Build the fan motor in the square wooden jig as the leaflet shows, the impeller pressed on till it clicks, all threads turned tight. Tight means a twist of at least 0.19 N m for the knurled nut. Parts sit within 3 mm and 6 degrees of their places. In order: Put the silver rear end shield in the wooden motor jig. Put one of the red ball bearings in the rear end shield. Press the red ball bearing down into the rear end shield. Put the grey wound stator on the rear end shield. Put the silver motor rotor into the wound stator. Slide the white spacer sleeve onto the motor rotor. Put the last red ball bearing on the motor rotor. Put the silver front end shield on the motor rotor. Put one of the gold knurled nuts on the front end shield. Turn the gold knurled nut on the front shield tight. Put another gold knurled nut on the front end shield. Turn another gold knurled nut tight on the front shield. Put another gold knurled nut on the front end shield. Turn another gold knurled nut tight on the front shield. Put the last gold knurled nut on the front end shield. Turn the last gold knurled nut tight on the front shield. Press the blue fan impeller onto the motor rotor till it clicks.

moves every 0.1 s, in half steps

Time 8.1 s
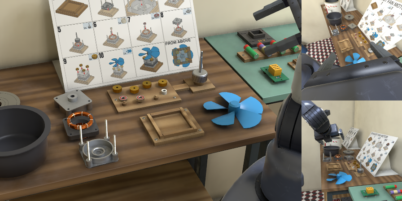C534 R566629513414551507492474596110e586547451

hold
B495499500
B482497500
B467494500
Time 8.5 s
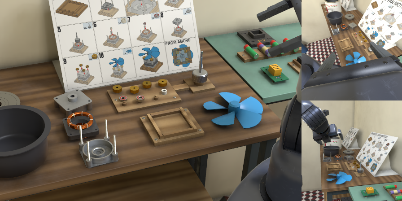C534 R570629511414551507492474596110e588547450

B457492500
B457492500
B466494500
B482497500
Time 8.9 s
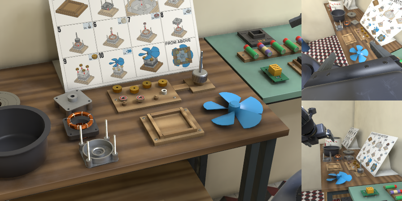C534 R586629503414550507492474596110e604547442

hold
hold
hold
hold
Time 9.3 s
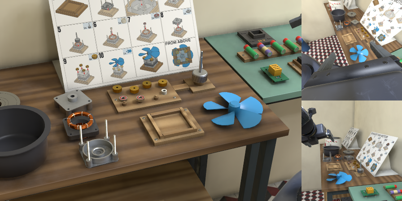C534 R586629503414551507492474596110e605547441

R468504493498492499500
R435508484497484497500
R410514480496480494500
R399518477495478491500
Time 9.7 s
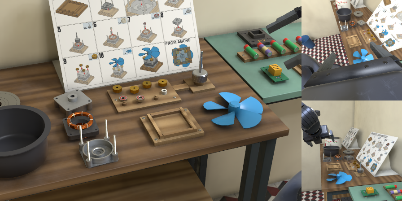C534 R571632500416554495479477595110e602547440

R391520474495480491500
R391522474495482491500
R390524476495484491500
R389526475496488489500
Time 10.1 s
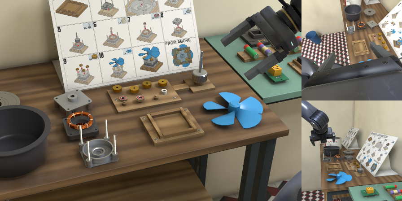C534 R547637494422559482465483592110e598547441

R390528476496492489500
R390528476494496489476
R390528478495498487500
R390528476497500488500
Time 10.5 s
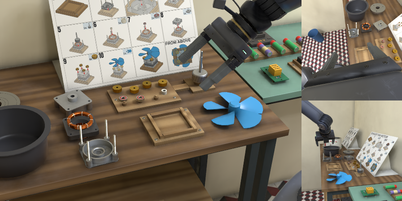C534 R523643488429566477460490591091e591547444

R390530476498502490500
R392532477498504490500
R394534477497506488500
R394534477497508488500
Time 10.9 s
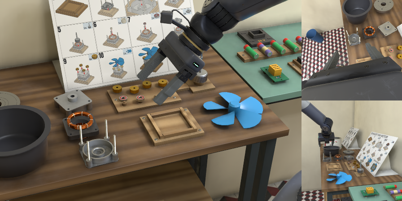C534 R499651483435572477462495592086e580550449

R394536477498508490500
R397540476499506493500
R403544477499506493500
R415546480499506493500
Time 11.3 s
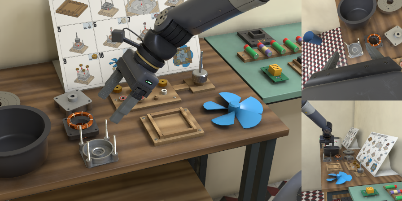C534 R477660477439577479466499594086e564556453

R438544486500506496500
R462540492499504497500
R484522497
hold
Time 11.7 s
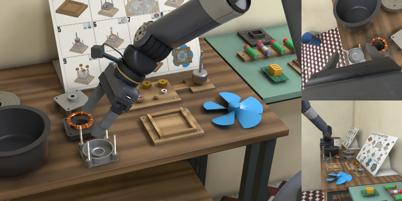C534 R470667475441578480468500595086e555561455

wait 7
R502498501
hold
hold
hold
R508526501
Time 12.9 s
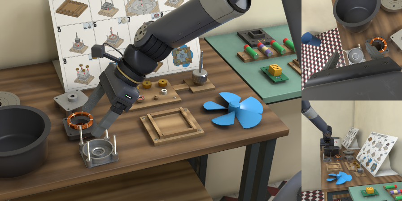C534 R470668476440578480468500595086e555561455

R514554502
R513568501
R506568501
R502558501
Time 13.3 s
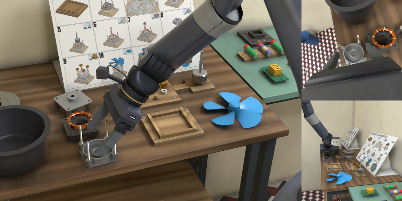C534 R472683476440578480468500595086e549567460

R502540501
R503520499
hold
hold
